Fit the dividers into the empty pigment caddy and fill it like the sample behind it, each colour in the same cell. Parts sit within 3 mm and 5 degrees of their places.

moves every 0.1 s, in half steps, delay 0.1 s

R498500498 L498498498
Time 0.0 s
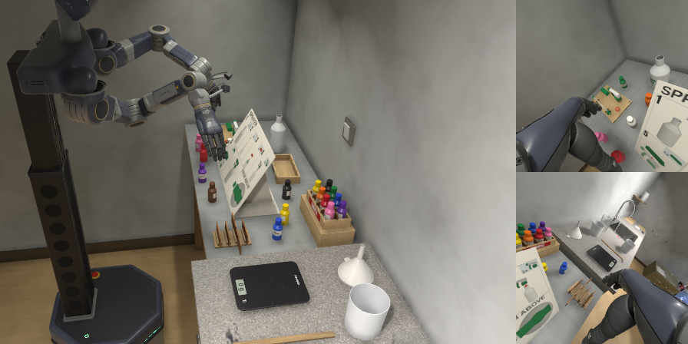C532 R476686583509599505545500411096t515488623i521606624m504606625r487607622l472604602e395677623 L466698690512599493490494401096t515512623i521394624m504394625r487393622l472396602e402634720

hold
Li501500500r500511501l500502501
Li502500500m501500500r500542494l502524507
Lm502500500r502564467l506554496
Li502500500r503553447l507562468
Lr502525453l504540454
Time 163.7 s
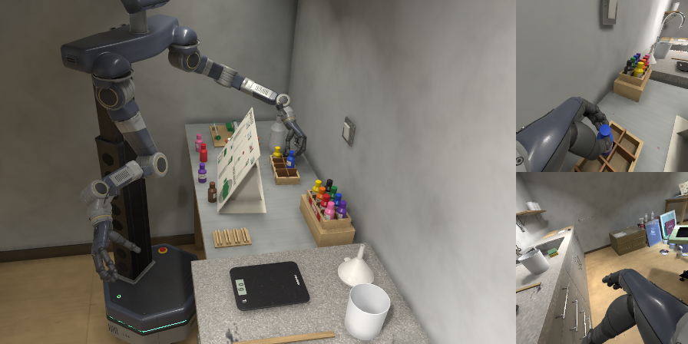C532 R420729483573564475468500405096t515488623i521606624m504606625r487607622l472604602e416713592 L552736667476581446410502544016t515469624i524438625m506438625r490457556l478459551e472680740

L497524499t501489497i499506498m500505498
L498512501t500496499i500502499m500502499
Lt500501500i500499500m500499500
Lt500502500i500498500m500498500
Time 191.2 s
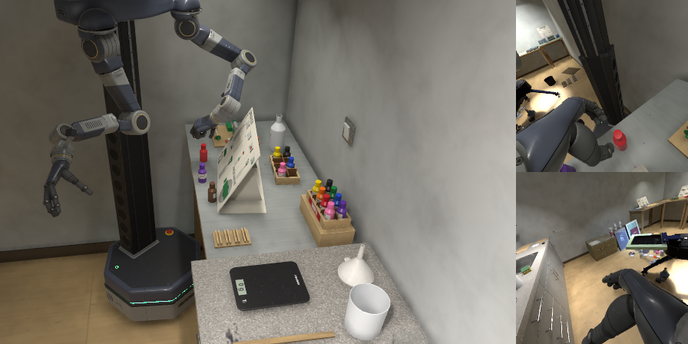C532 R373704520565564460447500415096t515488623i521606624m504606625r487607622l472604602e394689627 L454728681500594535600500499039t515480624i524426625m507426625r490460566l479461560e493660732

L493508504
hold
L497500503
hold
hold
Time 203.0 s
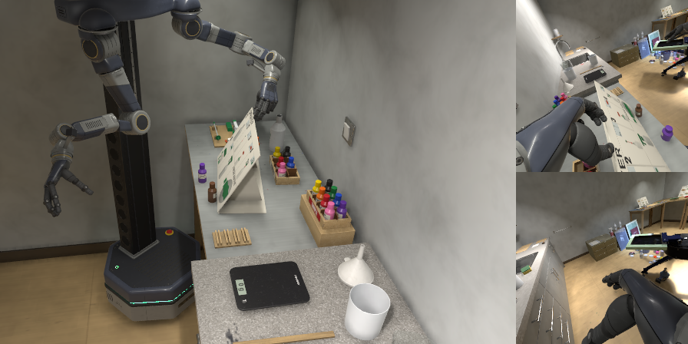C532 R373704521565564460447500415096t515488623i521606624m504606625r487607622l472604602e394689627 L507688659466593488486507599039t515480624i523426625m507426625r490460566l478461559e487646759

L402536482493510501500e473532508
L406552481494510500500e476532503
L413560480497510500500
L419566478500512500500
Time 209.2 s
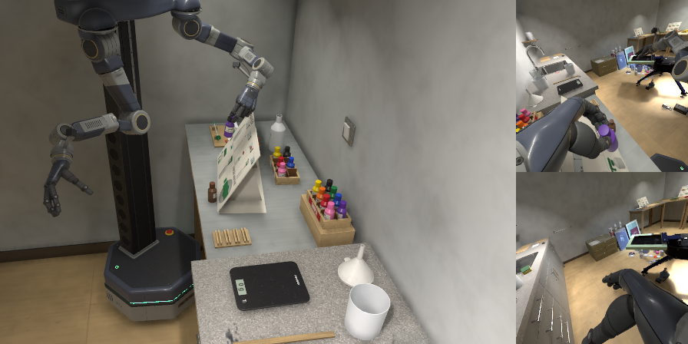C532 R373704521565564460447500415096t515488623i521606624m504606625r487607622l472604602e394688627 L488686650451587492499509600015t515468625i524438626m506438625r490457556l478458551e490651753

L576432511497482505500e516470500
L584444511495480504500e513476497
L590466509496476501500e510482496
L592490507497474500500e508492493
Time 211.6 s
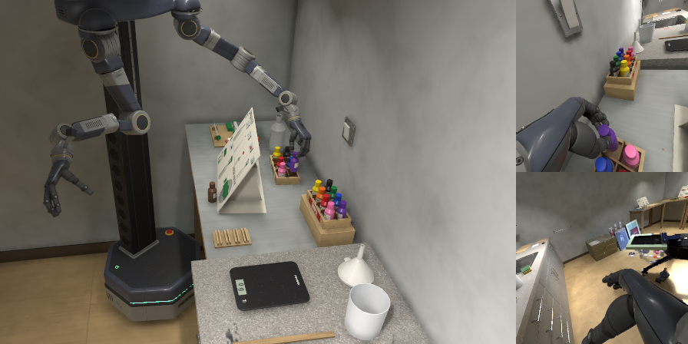C532 R373704521565564460447500415096t515488623i521606624m504606625r487607622l472604602e394689627 L554729655480593470419502559015t515468625i524438626m506438625r490457556l478458551e491659740

L498498501
hold
hold
hold
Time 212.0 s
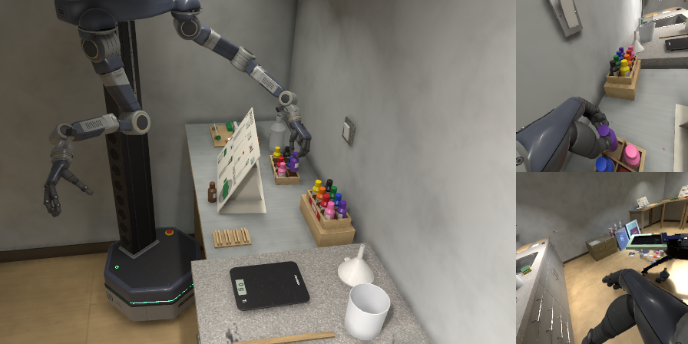C532 R373704521565564460447500415096t515488623i521606624m504606625r487607622l472604602e394689627 L554729655480593470419502559015t515468625i523438626m506438625r490457556l478458551e491658740

L494506502
L493514504
L494520502
L497526500
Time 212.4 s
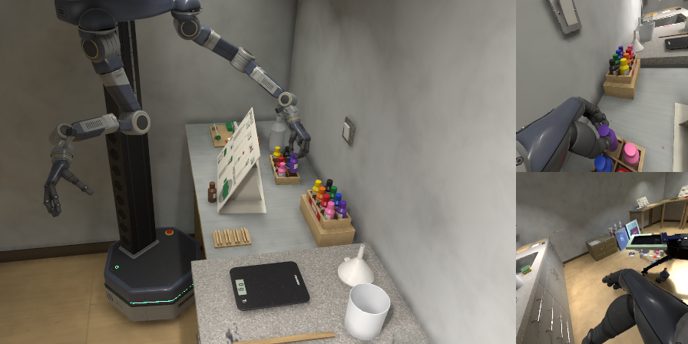C532 R373704521565564460447500415096t515488623i521606624m504606625r487607622l472604602e394689627 L554731656480593470419502559015t515468625i523438626m506438625r490457556l478458551e491660740

L497536500
L498542501
L497538500e496514477
L498526501t501489497i499507498m500505498
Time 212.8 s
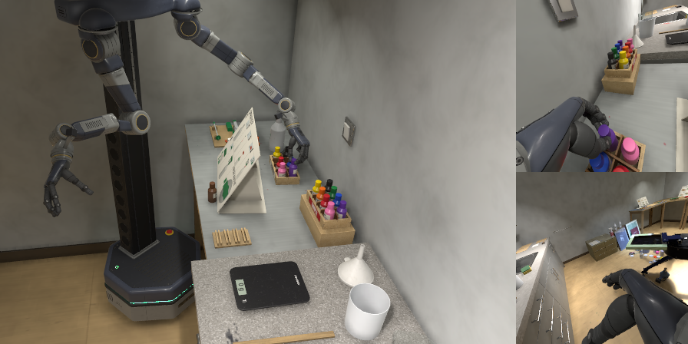C532 R373704521565564460447500415096t515488623i521606624m504606625r487607622l472604602e394689627 L554739656480593470419501559015t515468625i523438626m506438625r490457556l478458551e489664735

L497512503t500496499i500502499m500502499
Lt500501500i500499500m500499500
L497502503t500502500i500498500m500498500
Lt500503500i499497500m500497500
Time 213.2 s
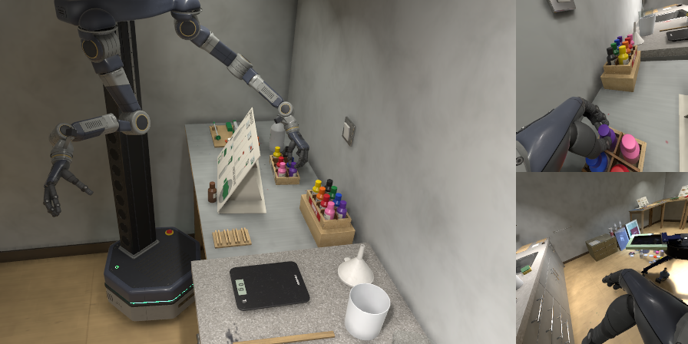C532 R373704521565564460447500415096t515488623i521606624m504606625r487607622l472604602e394689627 L554742656480593470419502559017t515469625i524437626m506437625r490457556l478458551e489665734

Lt500504500i500496500m500496500
Lt500507500i500494500m500493501r500502504l500502504
Lt500505500m500496501r500501504l500501503
Lm501498500r500502507l501502506
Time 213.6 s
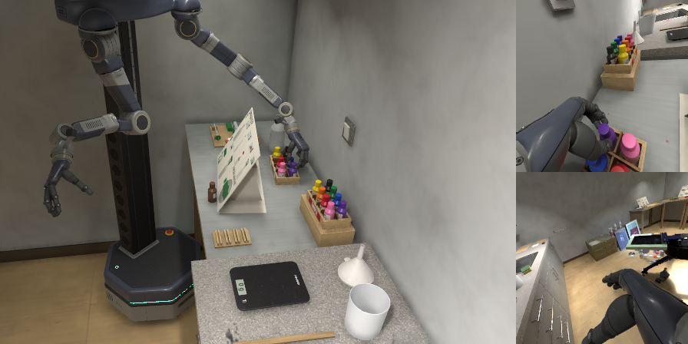C532 R373704521565564460447500415096t515488623i521606624m504606625r487607622l472604602e394689627 L554743656480593470419502559026t515474625i523433626m506433625r490457556l478459551e489665733

Lr500500504
Lr500500504l500500503
Li500501500r500500502l500500502
Lr500500502l500500502
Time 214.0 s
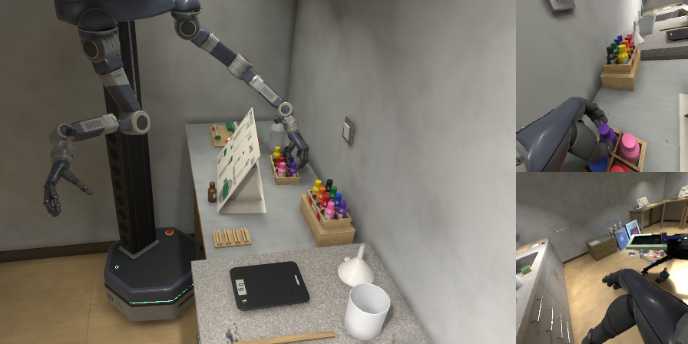C532 R373704521565564460447500415096t515488623i521606624m504606625r487607622l472604602e394689627 L554743656480593470419502559031t515477625i524430626m507431625r490459564l478460557e489665733

hold
Lr500501501
L497494500r500501501l501500501
L497474500
L497454503502502499500t500503499i500497499m500496500r500500501
L494444508502508499500t500504499i500495499m500495500
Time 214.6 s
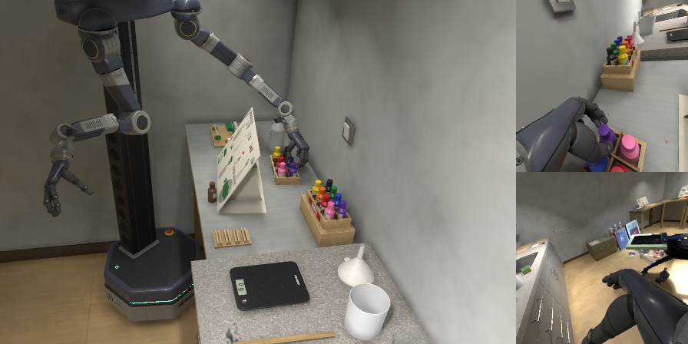C532 R373704521565564460447500415096t515488623i521606624m504606625r487607622l472604602e394689627 L554740655480593470419502559031t515477625i524431626m507431625r490460565l479461559e489664735

L488444511500516500500t500504500i500495500
L485448516499524498500e504482523
L483454520499532498500
L480462523500536500500
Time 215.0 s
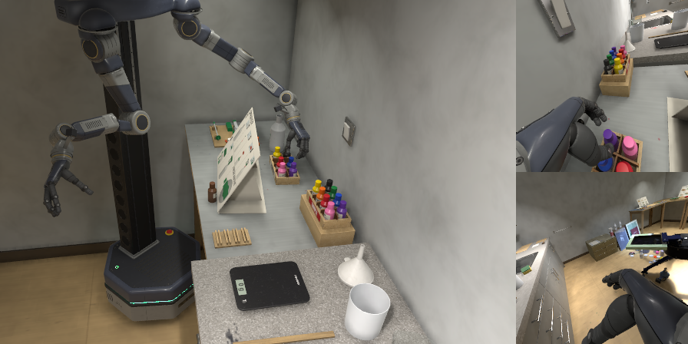C532 R373704521565564460447500415096t515488623i521606624m504606625r487607622l472604602e394689627 L552729658478594473426502567040t514481624i524425625m507426625r490460566l479461560e490660741

L477468523500538500500
L476476527499538498500
L475482530499538498500
L474488531500536500500
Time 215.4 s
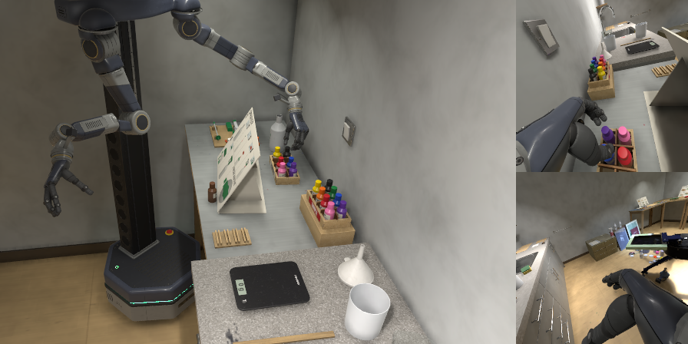C532 R373704521565564460447500415096t515488623i521606624m504606625r487607622l472604602e394689627 L547722663473594480448503585040t514481625i524425626m507426625r490460566l479461560e490658743

L474492531501536502500e512486495
L474498534501538502500e513484494
L474500534502538499500
L471502534502538499500
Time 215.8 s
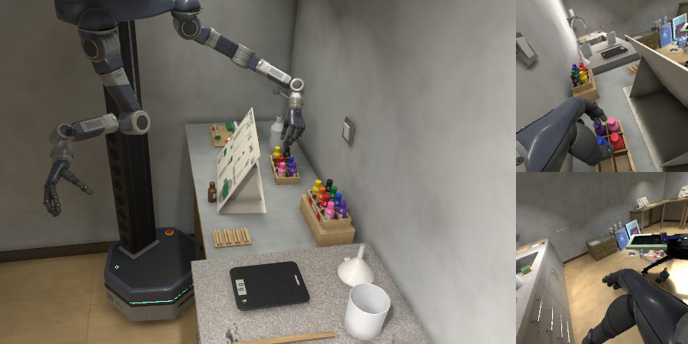C532 R373704521565564460447500415096t515488623i521606624m504606625r487607622l472604602e394689627 L542721671468594488473503596040t514481625i524425626m507426625r490460566l479461560e492656743

L471502536501536502500
L471506536501536502500
L471508536503538500500
L469508538503538500500
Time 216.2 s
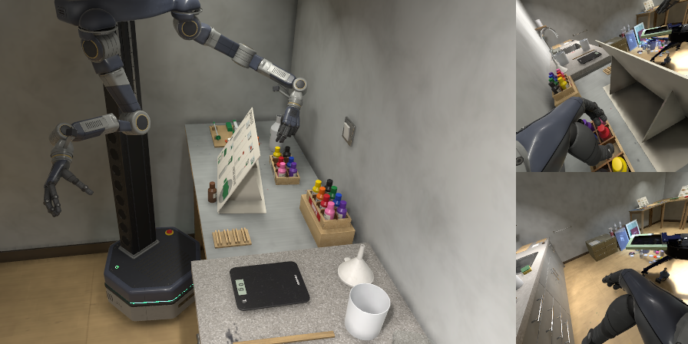C532 R373704521565564460447500415096t515488623i521606624m504606625r487607622l472604602e394689627 L537722678466594497497503600040t514481625i524425626m507426625r490460566l479461560e493655742

L469508538501536502500
L468510536501536502500e508490491
L469512538503538500500
L469512538503538500500
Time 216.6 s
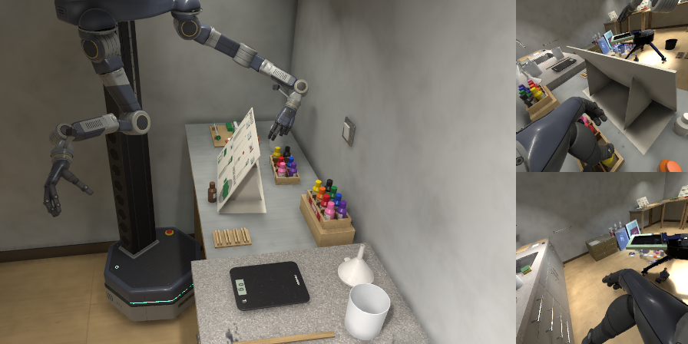C532 R373704521565564460447500415096t515488623i521606624m504606625r487607622l472604602e394689627 L530724687467594508529501596040t514481625i524425626m507426625r490460566l479461560e494654741

L468510536501538502500
L469510535500536500500
L471510536502536499500
L469510535503536500500
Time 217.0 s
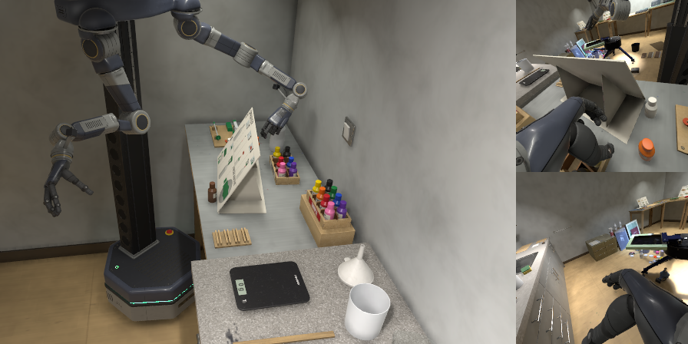C532 R373704521565564460447500415096t515488623i521606624m504606625r487607622l472604602e394689627 L524727695471594518555501584040t514481625i524425626m507426625r490460566l479461560e494653741

L469510535501538502500e503496500
L471510534500538500500e503494503
L474506528500536500500e503494503
L479504521500532500500
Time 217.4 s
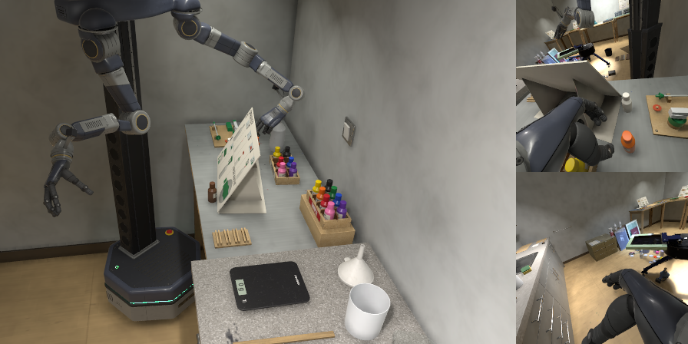C532 R373704521565564460447500415096t515488623i521606624m504606625r487607622l472604602e394689627 L518729703478594526576500565040t514481625i524425626m507426625r490460566l479461560e494653742

L485502513500530500500
L490498506500524500500
L493498504500516500500
hold
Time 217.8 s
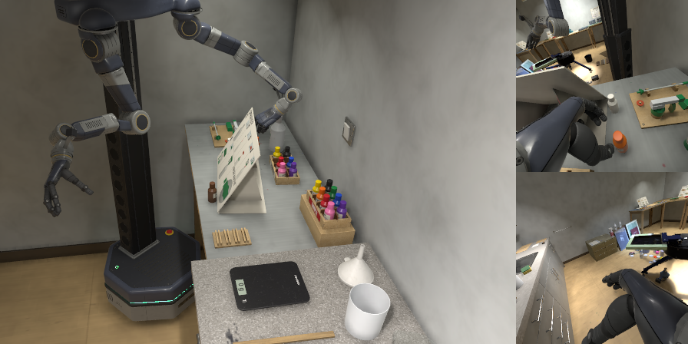C532 R373704521565564460447500415096t515488623i521606624m504606625r487607622l472604602e394689627 L515730707484594530588500547040t514481625i524425626m507426625r490460566l479461560e494652742

L498498501500502500500
hold
hold
hold
L494518505t501496500i500501500m500501500
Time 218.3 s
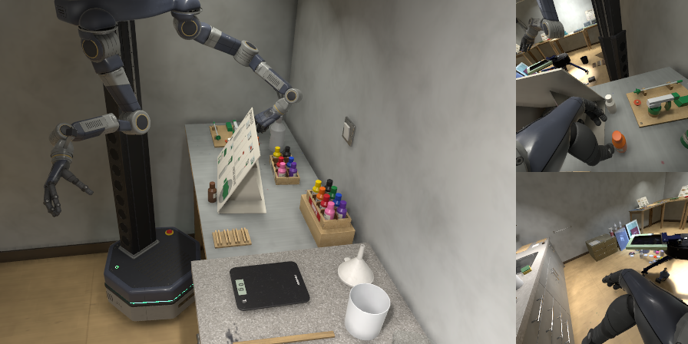C532 R373704521565564460447500415096t515488623i521606624m504606625r487607622l472604602e394689627 L515730707485594531590500544040t514481625i524425626m507426625r490460566l479461560e495652742

L489538512t501491499i500504500m500503500r500500499l500500499
L488546516t501497500i500501500m500501500r500501500l500501500
L490546516t500493498i500504499m500503499r500500499l500500499
L492540515t500502500i500502500m500502500r500500501l500500501
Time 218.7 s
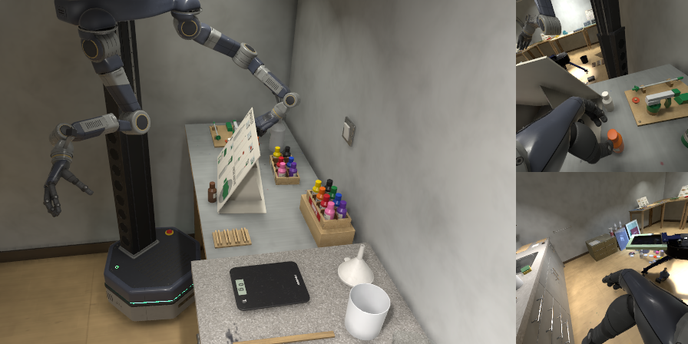C532 R373704521565564460447500415096t515488623i521606624m504606625r487607622l472604602e394689627 L514737709485594531590500544032t515475624i524428626m507428625r490460566l479461559e493655741

L492530512500500497500t500497500i500503500r500499500l500500499
L494516505t500493499i500504500m500503500r500500498l500500498
Lt500502500i501500500m500500501r499500500l500500501
Li500499500r500500501l500500501
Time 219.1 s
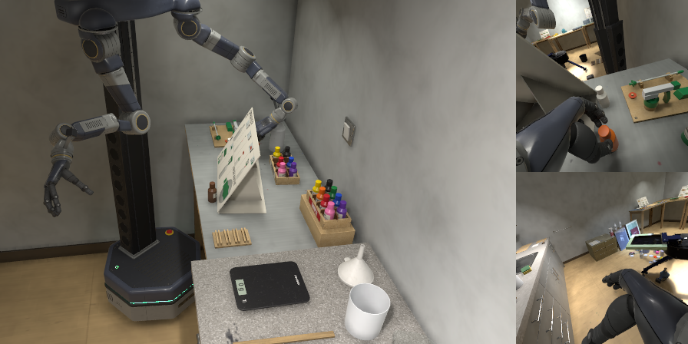C532 R373704521565564460447500415096t515488623i521606624m504606625r487607622l472604602e394689627 L513744711485594531590500544027t515473624i524431625m507430625r490459565l479461559e492658739

Lt500500501i500504500m500503500
Lt500498501m500506500
hold
Lt500496500i500505500m500505500
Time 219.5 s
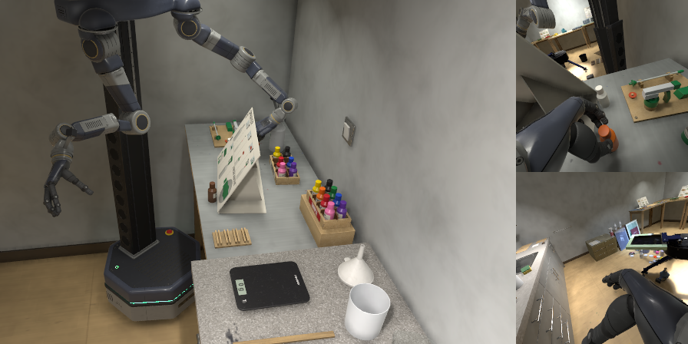C532 R373704521565564460447500415096t515488623i521606624m504606625r487607622l472604602e394689627 L513744711486594531590499544024t515473624i524434625m507433625r490459566l478461560e492658739

Lt500495500i500505500m500506500
Li500505500m500506500
Lt500498499i500501499m500501499
Lt500492498i499502499m500503498r500500498l500500499
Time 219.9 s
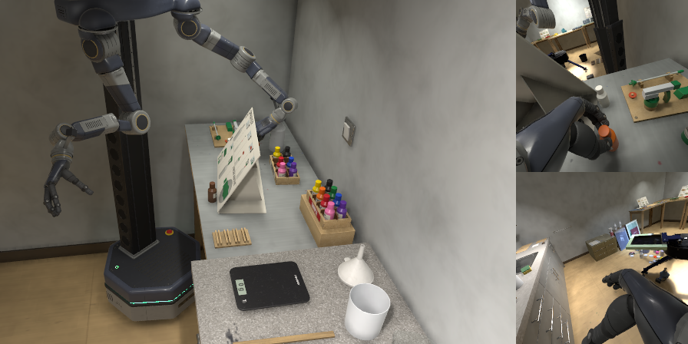C532 R373704521565564460447500415096t515488623i521606624m504606625r487607622l472604602e394689627 L513744711486594531590499544017t515471625i524438626m507438626r490459566l478461560e492658739

Lt501486496i499505498m499505497r500500497l501500497
Lt501485495i499506498m499507497
Lt501485496i499508498m499508497r500500497
Lt501486496r500500497l501499497
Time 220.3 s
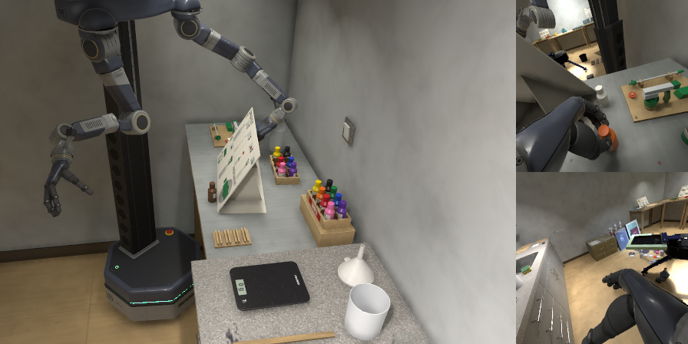C532 R373704521565564460447500415096t515488623i521606624m504606625r487607622l472604602e394689627 L513744711486594531590499544016t515469624i524438625m506438625r490459564l479461557e492658739

hold
Lr500500497
Lr500500497l500500498
L498494501
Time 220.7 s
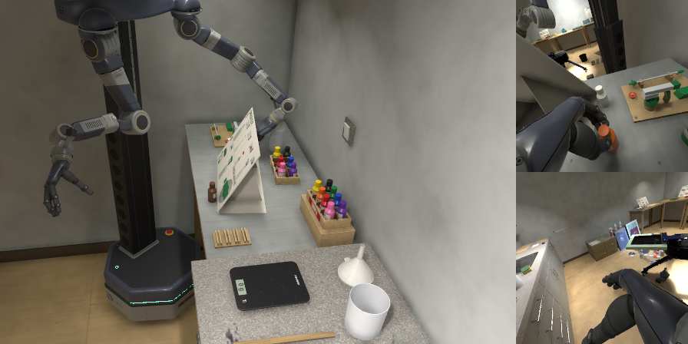C532 R373704521565564460447500415096t515488623i521606624m504606625r487607622l472604602e394689627 L513744711486594531590499544015t515469624i524439625m506438625r490460560l479460554e492658739

L498478501r500499497l500500498e505486512
L497460500500498500500e506480522
L502456496500488500500e501482523
L505462493499480498500r499499499l500499499
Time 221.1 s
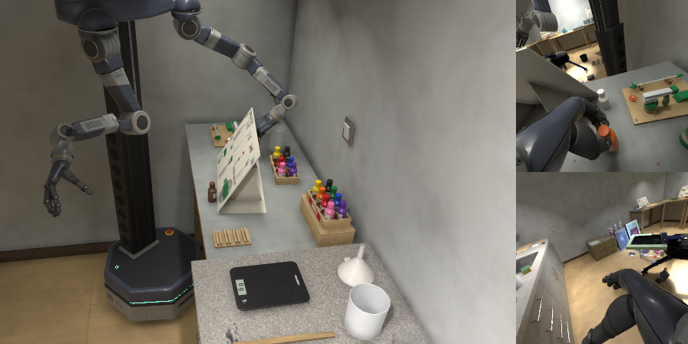C532 R373704521565564460447500415096t515488623i521606624m504606625r487607622l472604602e394689627 L513738711485594531589499545015t515469624i524439625m506439625r491459557l479460552e492656742

L508466488497472500500
L511466485497466500500
L512468487499462498500r500499499l500499499
L512472487497462497500
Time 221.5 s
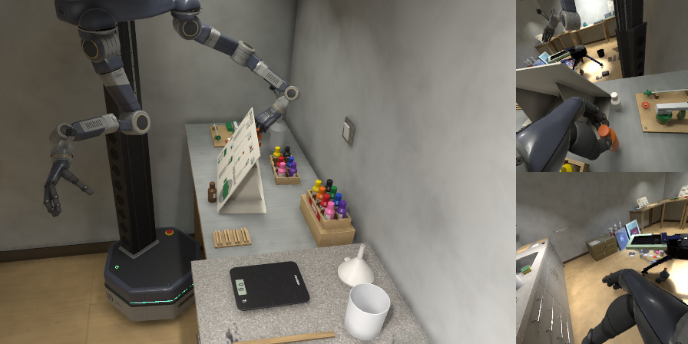C532 R373704521565564460447500415096t515488623i521606624m504606625r487607622l472604602e394689627 L515731708479595525577500564015t515469624i524439625m506439625r490458557l479459551e491654747

L512474484497462497500
L514474480499462498500e493494517
L516472478497464500500
L519472476497464500500
